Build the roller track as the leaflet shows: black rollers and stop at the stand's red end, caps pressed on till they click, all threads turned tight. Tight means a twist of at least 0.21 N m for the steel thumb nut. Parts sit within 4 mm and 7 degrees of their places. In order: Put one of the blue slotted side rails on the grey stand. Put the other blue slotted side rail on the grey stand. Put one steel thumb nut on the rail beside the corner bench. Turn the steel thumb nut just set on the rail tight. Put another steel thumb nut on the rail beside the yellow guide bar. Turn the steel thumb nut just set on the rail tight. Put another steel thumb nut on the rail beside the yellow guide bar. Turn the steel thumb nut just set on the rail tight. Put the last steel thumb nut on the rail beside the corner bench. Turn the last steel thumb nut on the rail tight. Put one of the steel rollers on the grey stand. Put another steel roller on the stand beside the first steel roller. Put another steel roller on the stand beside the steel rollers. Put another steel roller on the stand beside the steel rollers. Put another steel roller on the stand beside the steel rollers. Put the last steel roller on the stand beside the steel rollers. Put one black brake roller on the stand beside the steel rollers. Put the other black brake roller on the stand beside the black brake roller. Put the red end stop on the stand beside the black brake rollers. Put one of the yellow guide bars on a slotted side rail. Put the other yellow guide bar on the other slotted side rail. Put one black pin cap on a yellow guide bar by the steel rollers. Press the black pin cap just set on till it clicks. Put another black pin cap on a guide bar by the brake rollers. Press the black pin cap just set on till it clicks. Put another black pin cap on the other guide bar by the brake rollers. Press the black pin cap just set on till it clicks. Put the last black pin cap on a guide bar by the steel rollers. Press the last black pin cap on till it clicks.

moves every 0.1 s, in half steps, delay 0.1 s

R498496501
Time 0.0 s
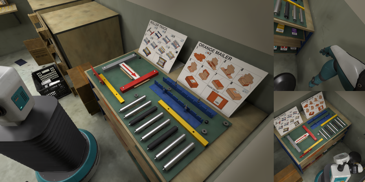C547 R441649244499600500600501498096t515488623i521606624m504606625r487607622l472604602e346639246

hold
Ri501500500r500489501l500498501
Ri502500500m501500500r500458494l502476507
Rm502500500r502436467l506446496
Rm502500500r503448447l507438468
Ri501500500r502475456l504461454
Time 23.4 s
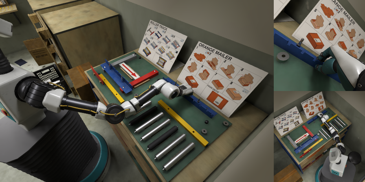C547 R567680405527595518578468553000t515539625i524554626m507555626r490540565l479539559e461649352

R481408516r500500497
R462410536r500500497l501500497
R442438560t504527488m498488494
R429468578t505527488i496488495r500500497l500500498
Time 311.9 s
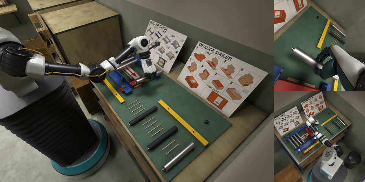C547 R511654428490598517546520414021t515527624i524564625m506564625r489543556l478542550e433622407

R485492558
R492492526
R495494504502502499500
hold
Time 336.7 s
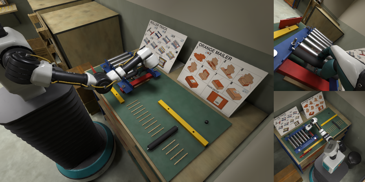C547 R490667452486597518444477579022t515528624i523565625m506565625r490542556l478541551e444629389

R496508500
R497506499
R497504499
hold
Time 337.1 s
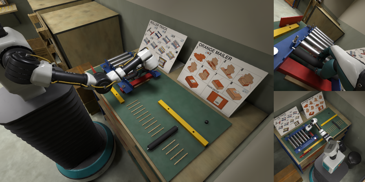C547 R490670452486597518443477579022t515528624i523565625m506565625r490542556l478541551e443629389

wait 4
R499494498
hold
hold
R497496499t501515496i499492498m500493498
Rt500499500i500499500m500499500
Rt500498500i500502500m500502500
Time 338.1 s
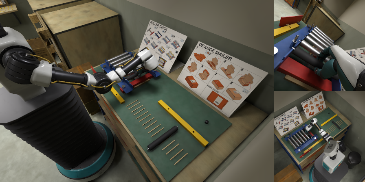C547 R490670452487597518443477579022t515528624i523565625m506565625r490542556l478541551e443629389

Rt500496500i500504500m500504500
Rt500496500i500504500m500504500
Rt500497500m500503500
R497496499t500498500i500502500m500501500r500499502l500499502
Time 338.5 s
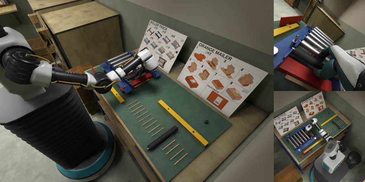C547 R490670452487597518443478579030t515524624i524569626m506569625r490542556l478541551e443629389

hold
R498482497
R500456493r500499504l500500502
R504436481m500501500r500499504
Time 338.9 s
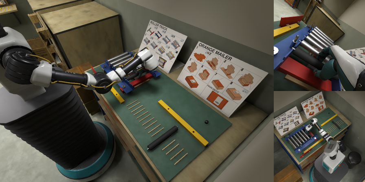C547 R490669452487597518443477579033t515523624i524571626m506570625r490541558l478540553e443629389

R506430461499502498500l501498503
R509446435496502498500r500500502l501498503
R511472413494502499500r500500502l501499503
R514488399494504499500r500500502
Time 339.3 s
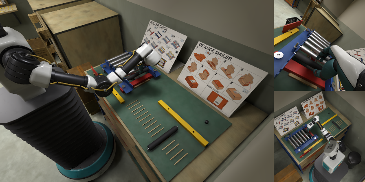C547 R492656443488598517444479580034t515523624i524571626m506571625r490540562l478538556e446630382

R515494393493504497500r500500502l501500502
R514494394495504496500r500500502
R514494394495504496500r500500502l500500501
R515494393493504497500l500501501
